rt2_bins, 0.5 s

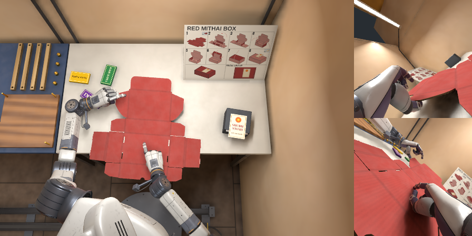R 362 95 785, 27 22 -94, 71 61 35, 0, tips 33 78 94, 29 114 119, 5 40 64, -10 37 58, -22 38 54. L 542 337 878, 64 -60 -49, -26 43 -87, 35, tips 15 -12 124, 15 -80 125, 6 -44 75, -10 -40 66, -22 -39 60. Base. Camera 201 -120 2188, 27 12 -96, 43 -90 0

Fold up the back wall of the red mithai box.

0 138 145 126 128 128 128 255 128 128 128 128 127 129 128 128 128 128 128 128 128 128 128 138 144 128 128 128 128 167 127 128 129 128 128 128 128 128 128 128 128 128 128 128 128 128 128 128
